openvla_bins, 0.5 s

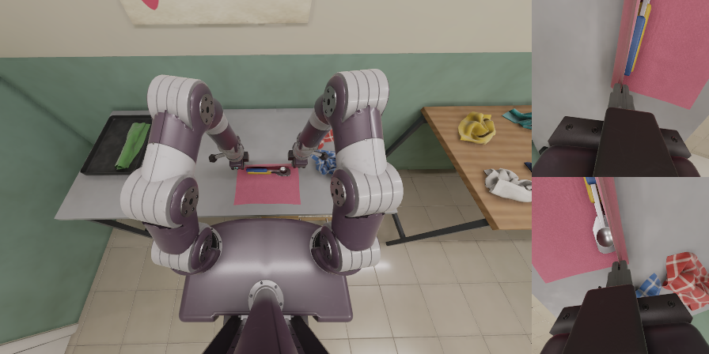R 133 -62 808, -4 26 96, 0 -97 26, 2. L -111 -56 802, 5 25 97, 2 97 -25, 2. Base. Head 0 62. Camera 1561, 0 -47 -88

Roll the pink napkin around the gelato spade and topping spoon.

128 155 133 149 125 130 0 128 156 134 148 132 127 15 128 128 128 128 128
